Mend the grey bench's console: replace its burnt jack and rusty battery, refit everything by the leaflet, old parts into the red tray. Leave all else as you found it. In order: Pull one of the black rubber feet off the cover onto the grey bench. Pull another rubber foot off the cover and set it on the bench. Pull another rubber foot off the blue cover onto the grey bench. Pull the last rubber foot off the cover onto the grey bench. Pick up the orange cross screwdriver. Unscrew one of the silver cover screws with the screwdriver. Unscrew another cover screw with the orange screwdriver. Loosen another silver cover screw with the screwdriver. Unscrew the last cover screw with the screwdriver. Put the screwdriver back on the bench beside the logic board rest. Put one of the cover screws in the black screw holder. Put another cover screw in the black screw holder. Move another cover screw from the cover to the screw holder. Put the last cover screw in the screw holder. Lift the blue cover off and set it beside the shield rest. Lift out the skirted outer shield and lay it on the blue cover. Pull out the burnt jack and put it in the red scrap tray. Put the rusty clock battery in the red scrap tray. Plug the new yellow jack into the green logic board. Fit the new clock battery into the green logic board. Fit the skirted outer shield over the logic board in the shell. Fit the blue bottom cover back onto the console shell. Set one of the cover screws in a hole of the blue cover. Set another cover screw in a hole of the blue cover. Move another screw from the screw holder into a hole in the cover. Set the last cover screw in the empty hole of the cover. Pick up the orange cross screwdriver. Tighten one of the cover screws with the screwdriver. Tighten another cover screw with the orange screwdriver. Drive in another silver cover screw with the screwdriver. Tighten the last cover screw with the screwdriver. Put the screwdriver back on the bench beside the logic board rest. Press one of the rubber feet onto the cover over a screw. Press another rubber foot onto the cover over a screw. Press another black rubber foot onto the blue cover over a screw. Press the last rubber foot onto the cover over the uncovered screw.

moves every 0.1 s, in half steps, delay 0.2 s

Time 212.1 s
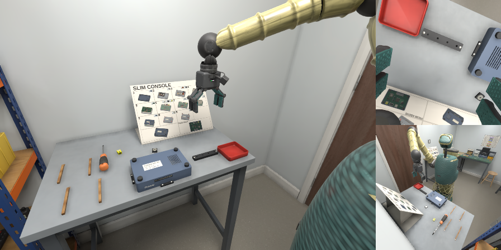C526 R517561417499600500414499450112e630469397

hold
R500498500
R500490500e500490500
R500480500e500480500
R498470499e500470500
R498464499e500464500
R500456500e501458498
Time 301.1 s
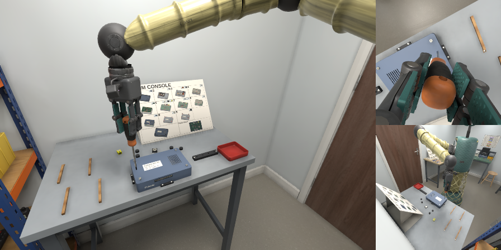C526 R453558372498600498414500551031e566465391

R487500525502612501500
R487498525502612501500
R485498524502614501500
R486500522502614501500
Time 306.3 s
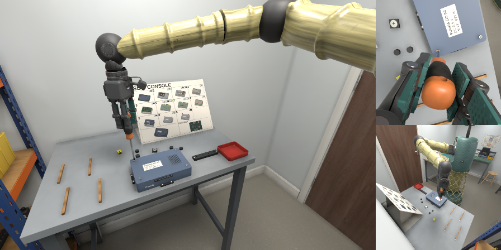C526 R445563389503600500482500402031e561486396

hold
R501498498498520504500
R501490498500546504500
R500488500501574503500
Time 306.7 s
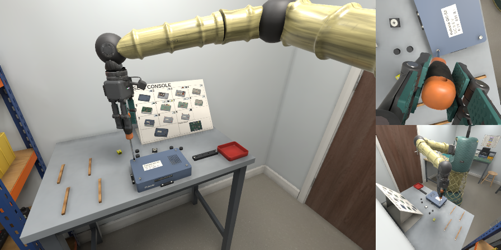C526 R445563389503600500477500403031e561486396

R500492500502592501500
R500498500500602500500
R500500500500604500500
R502498501500604500500
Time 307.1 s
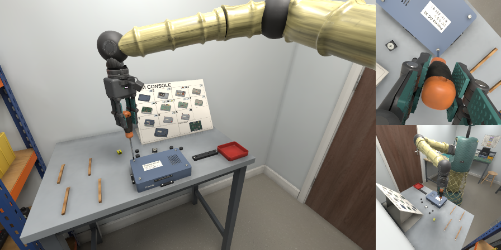C526 R445562389501600499424500435031e562483396

R502496501502604501500
R503498499502606501500
R503498499500604500500
R502498501500604500500
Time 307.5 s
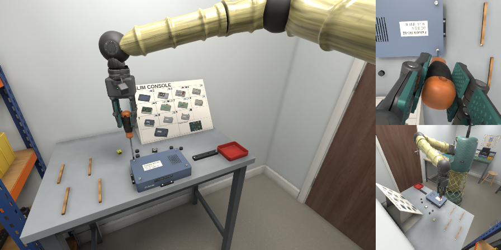C526 R445562389500600499400500508031e562479395

R502500501500606500500
R501498498502606501500
R502498496502604501500
R502498496500604500500
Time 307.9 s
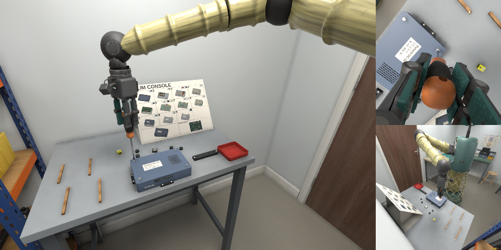C526 R446562390499600499435500576031e562474393

R502498496500604500500
R501500498502604501500
R499498497502604501500
R500496496500604500500
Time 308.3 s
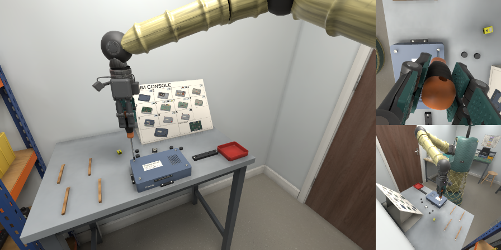C526 R446562389498600500507500600031e561468390

R500498496500604500500
R499500497502606501500e473442461
R498498499502608501500
R498494499500608500500e471450460
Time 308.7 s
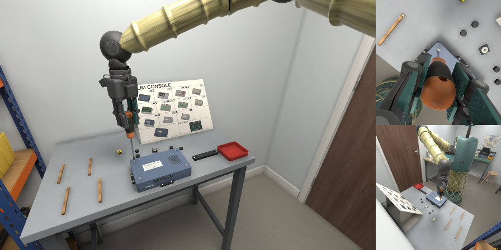C526 R446562389499600501575500566031e557459385

R499500497500610500500
R498502499502610501500
R498510499501610498500
R498512499500592500500
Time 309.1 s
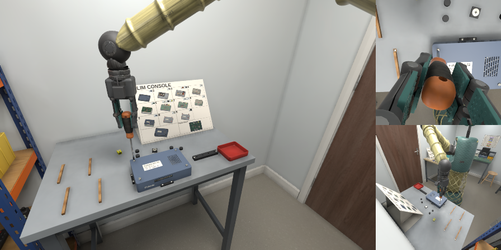C526 R446562389500600502600500490031e552449377

R499510497500510500500
R501508498501428498500
R504508502498390499500
R504508502498384499500
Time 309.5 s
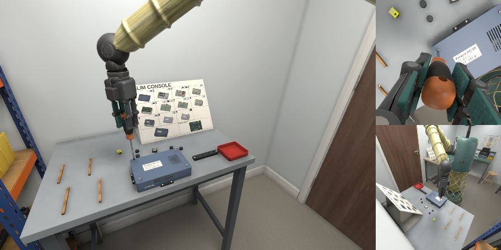C526 R445563388501600503597500477031e550449375

R504508502498386499500
R502508501498386499500
R501508503498386499500
R501508503498388499500
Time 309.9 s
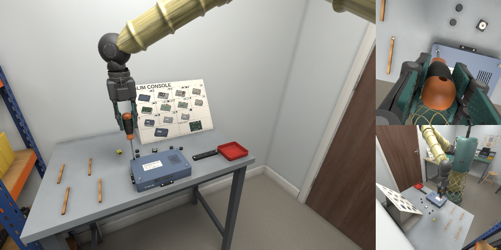C526 R446563388499600502583499556031e556457383

R503508504498390499500
R501508503498392499500
R501508503498392499500
R501508503498392499500
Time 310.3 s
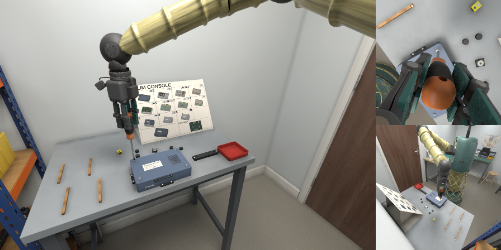C526 R446563389498600501517499599031e560465388

R501508503498394499500
R499508502498394499500
R499508502498392499500
R497508501500392500500
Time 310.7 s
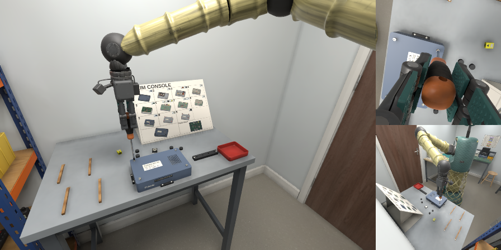C526 R446563389499600500443500582031e561472392

R499508502500394500500
R497508501500394500500
R497508501500392500500
R497508501500394500500
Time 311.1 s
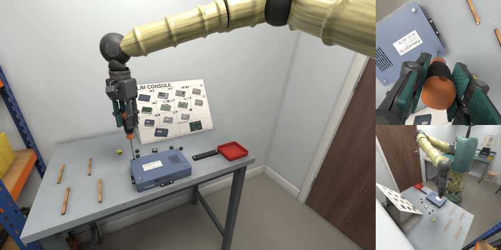C526 R445563389500600499402500518031e562477394

R498508499499394502500
R500508500499392502500
R498508499499394502500
R498508499497396501500
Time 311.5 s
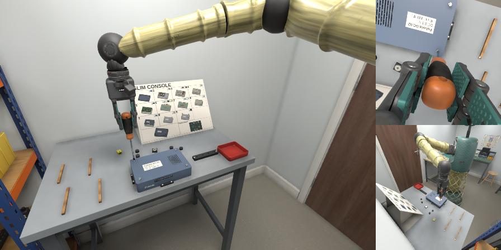C526 R445563389501600499417501444031e561481395

R498508499497396501500e508534511
R498508499499408502500e510534512
R500508500498446504500
hold
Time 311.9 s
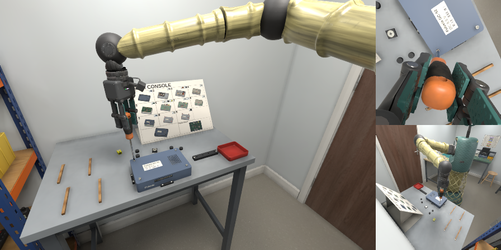C526 R445563389502600501475501403031e561486396

R500508500499496502500
R498508499
hold
R499506502499504502500
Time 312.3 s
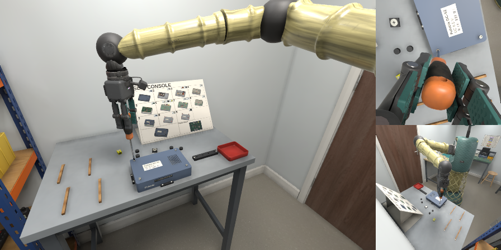C526 R445563389502600501483501402031e562486396

R499496502498524504500
R500490500499548502500
R500488500501576503500
R500492500501596503500
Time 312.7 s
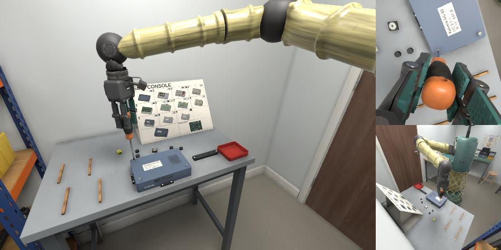C526 R445562389502600500465500406031e562486396

R501496503502602501500
R501500503500604500500
R502500501500604500500
R500498500500606500500
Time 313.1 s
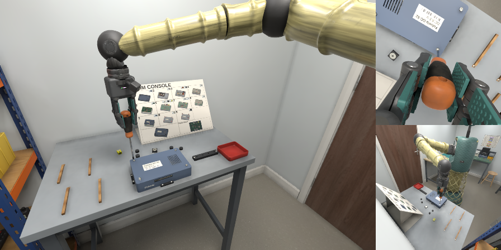C526 R445562389501600499411500454031e562482396

R503498499500606500500
R503498499502604501500
R502498501502604501500
R503498499500604500500
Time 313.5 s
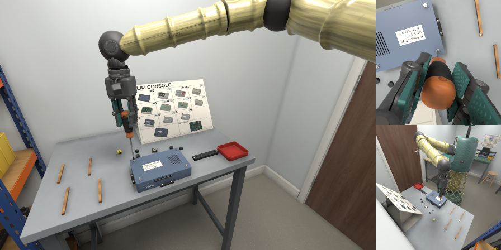C526 R445562389500600499405500531031e562477394

R501498498500606500500
R501498498502604501500
R502500496502604501500
R502498496500604500500
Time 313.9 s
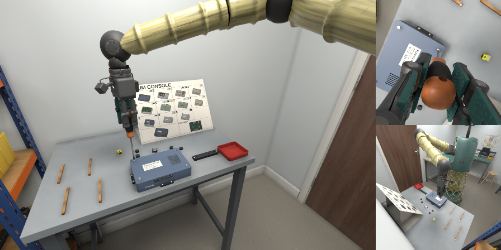C526 R446562389499600500454500589031e562472392

R501498498500604500500
R501498498500606500500
R501498498502606501500
R499498497502604501500
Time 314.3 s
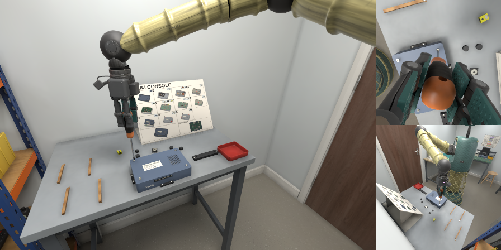C526 R446562389499600500530500595031e560466389

R499498497500606500500e475442462
R499498497500608500500
R497496496503608499500
R499500497502610501500e473460465
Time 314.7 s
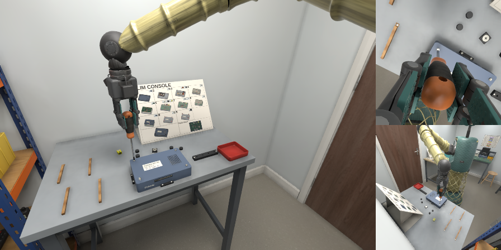C526 R446562389499600501589500546031e556456383

R500504500502610501500
R498510499500610500500
R498512499500578500500
R501508498500492500500
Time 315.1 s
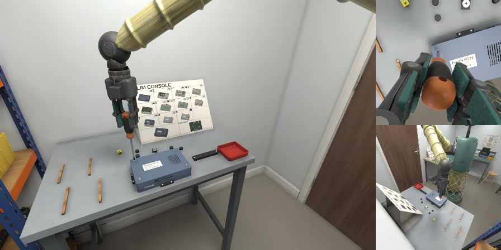C526 R446563389500600501594500466031e550448375

R503506499500418500500
R504506502498390499500
R502508501498388499500
R502508501498388499500
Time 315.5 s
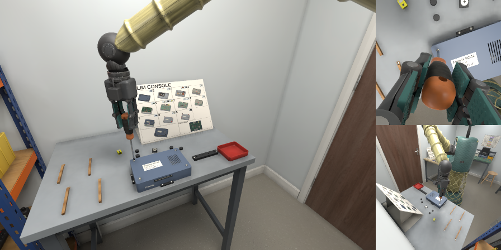C526 R446563388500600502600500501031e553452379

R502508501498388499500
R501508503498388499500e519540528
R501508503498388499500e516538525
R501508503498390499500e515538524
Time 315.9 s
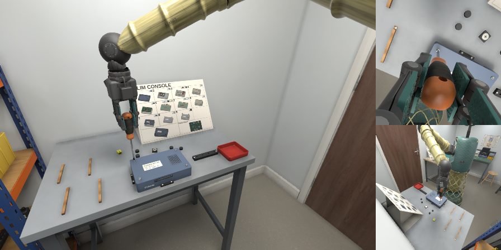C526 R446563389499600502568500574031e557460385

R501508503498392499500
R501508503498394499500
R499508502499392497500
R499508502499394497500
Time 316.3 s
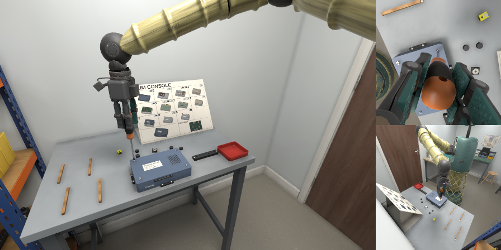C526 R446563389499600500495500600031e560467389

R499508502500394500500
R499508502500392500500
R499508502500392500500
R499508502500394500500
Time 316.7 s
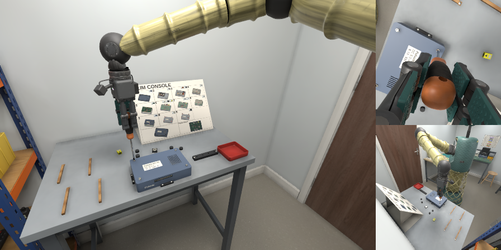C526 R445563389499600500426500568031e561473392

R499508502500394500500
R497508501500394500500
R497508501500392500500
R498508499500392500500
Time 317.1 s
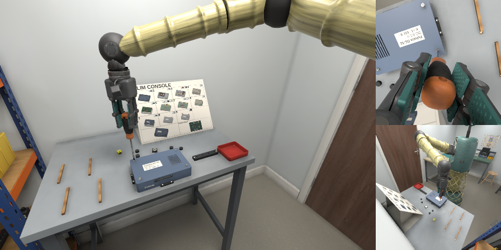C526 R445563389500600499400500507031e561477394

R500508500499394502500
R500508500499394502500
R500508500497394501500
R498508499497396501500e505538512
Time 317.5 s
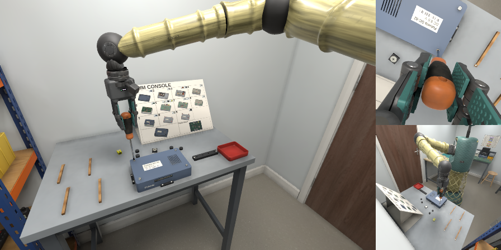C526 R445563389501600500431501428031e562482395

R498508499499414502500e510536512
R500508500499450502500
hold
hold
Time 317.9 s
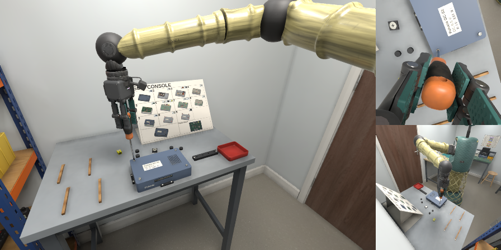C526 R445563389502600501482501402031e562486396

R499498502499520502500
R499490502499544502500
R499488502499572502500
R500492500501592503500
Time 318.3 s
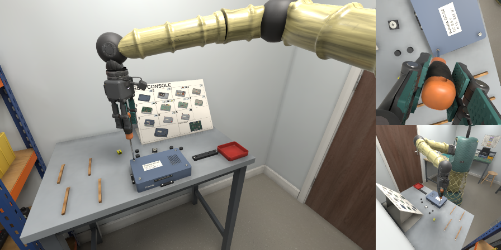C526 R445562389501600500467500405031e562486396

R500496500502602501500
R499498502500604500500
R501500503500606500500
R502498501500606500500
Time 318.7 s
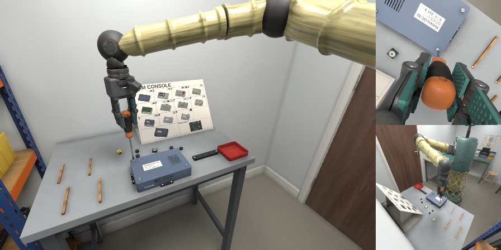C526 R445561389500600499413500451031e562482395

R503498499500604500500
R503498499502604501500
R502498501502604501500
R503498499500606500500
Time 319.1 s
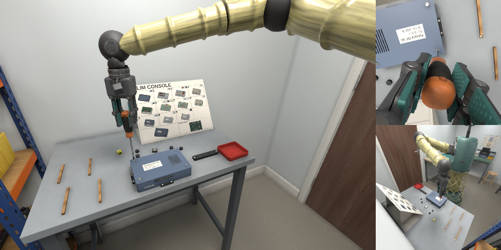C526 R445561389500600499404500527031e562478394

R501498498500606500500
R501498498500604500500
R502500496500604500500
R501498498502604501500
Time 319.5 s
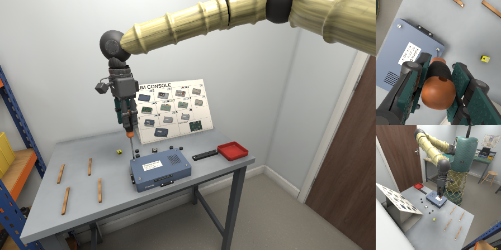C526 R446561389499600499451500587031e562473392

R501498498502604501500
R502498496500604500500
R502498496500604500500
R499498497500606500500
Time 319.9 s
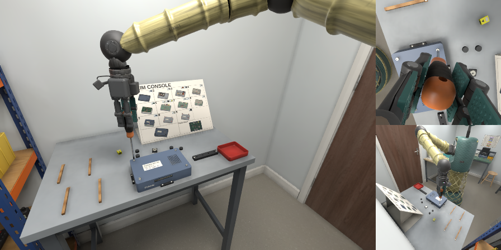C526 R446561389499600500526500597031e561467390

R499498497500606500500e481456472
R499498497501606498500e471442460
R499498497503608499500
R499498497502610501500
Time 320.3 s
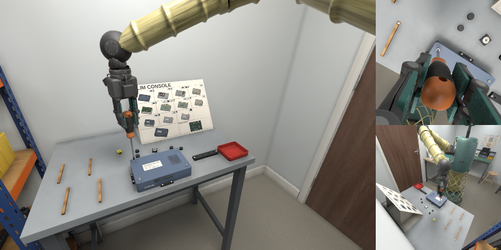C526 R446562389500600500587500549031e556457384

R499502497502610501500
R498508499500610500500
R498514499500590500500e469472468
R498510499501510498500e490496493
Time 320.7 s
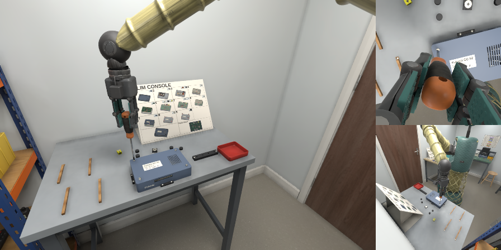C526 R446562388500600501595500470031e551449377

R501506498501430498500
R504506502498394499500
R505506503496388500500
R504508502497388501500
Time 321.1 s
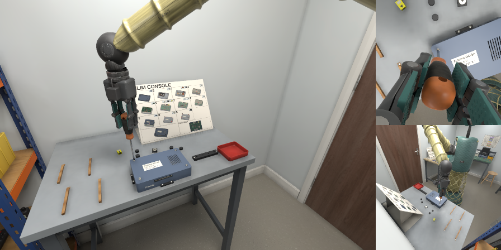C526 R445563388500600502600500497031e552452379

R502508501498386499500
R502508501498388499500
R501508503498388499500
R501508503498390499500
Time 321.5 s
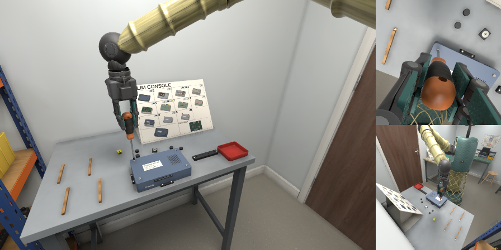C526 R446563389499600501571499571031e557460385

R501508503498392499500
R499508502498392499500
R499508502498392499500
R499508502498394499500
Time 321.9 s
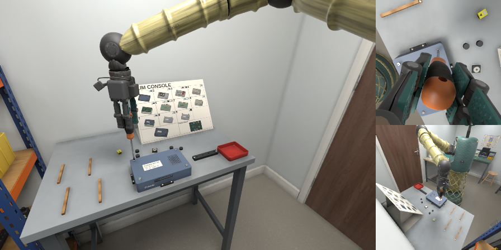C526 R446563389499600501499499600031e560467390

R499508502498394499500
R499508502498392499500
R499508502498392499500
R499508502498394499500
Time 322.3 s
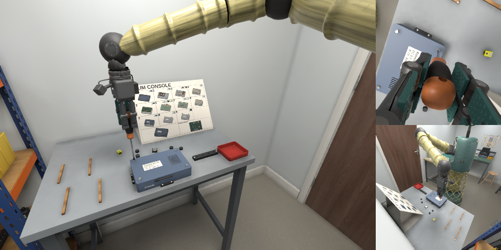C526 R445563389500600500429500570031e561473392

R500508500499394502500
R498508499499394502500
R498508499498394499500
R497508501498394499500
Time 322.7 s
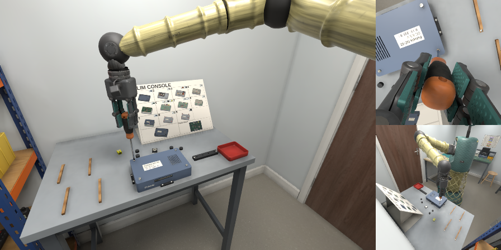C526 R445563389500600500400500501031e562478394

R498508499497394501500
R500508500497392501500
R501508498497392501500
R498508499497396501500e510536512
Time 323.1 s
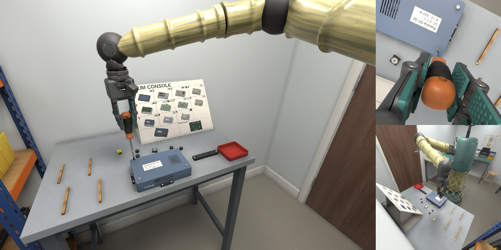C526 R445563389501600500428501430031e561482395

R499508497497406501500e508536511
R500508500497444501500
R500508500496480503500
hold
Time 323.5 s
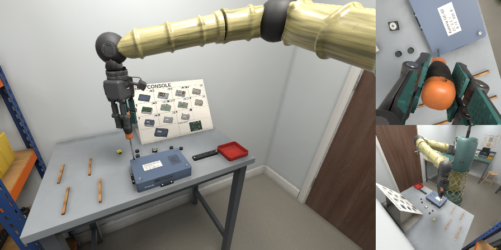C526 R445563389502600501481501402031e562486396

hold
R500498500499518502500
R499490502499544502500
R499488502499572502500
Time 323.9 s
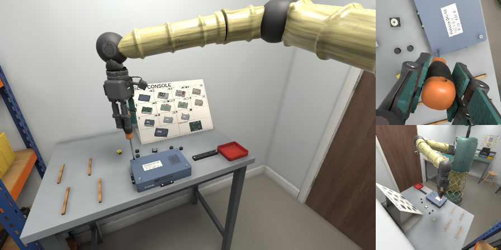C526 R445563389501600501477501403031e562486396

R500492500501592503500
R500496500502602501500
R499498502500604500500
R501500503500606500500
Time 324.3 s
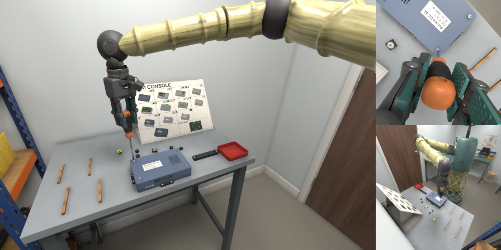C526 R445561389500600500424500435031e562483396

R502498501500606500500
R502498501502604501500
R503498499502604501500
R503498499500604500500
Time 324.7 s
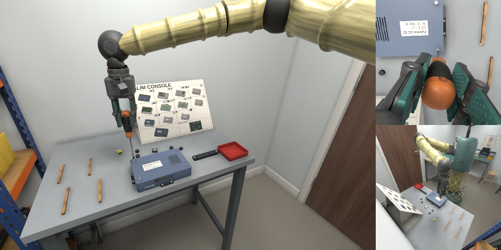C526 R445561389500600499400500508031e562479395

R503498499500606500500
R503498499500604500500
R501498498502604501500
R501498498502604501500
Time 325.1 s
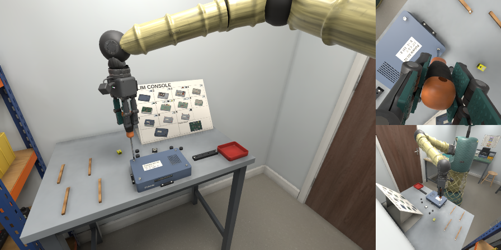C526 R446561390500600499428500569031e562475393

R501498498500606500500
R502498496500606500500
R502500496500604500500
R501498498502604501500
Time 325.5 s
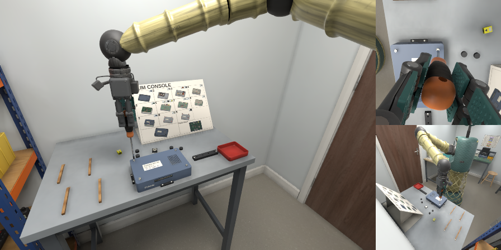C526 R446561389499600500498500600031e561470391

R500498496502604501500
R497498496502606501500
R499498497500608500500e474446464
R499498497500608500500
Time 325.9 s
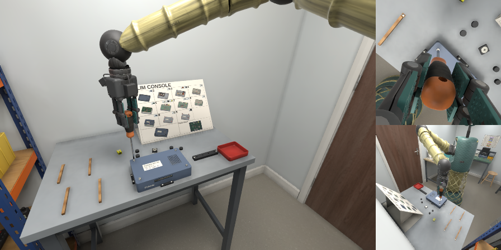C526 R446561389499600501568500573031e560463388

R499498497500610500500
R499502497500610500500e473460465
R497508501502610501500
R498514499503592499500
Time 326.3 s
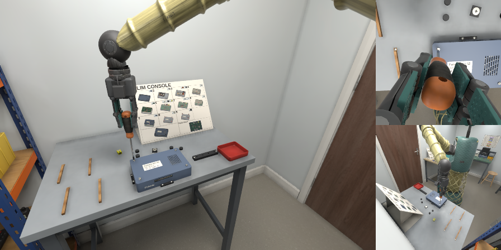C526 R446562388500600500600500490031e553451379

R501510498501510498500
R503506499500428500500
R504506502498394499500
R503506504496388498500
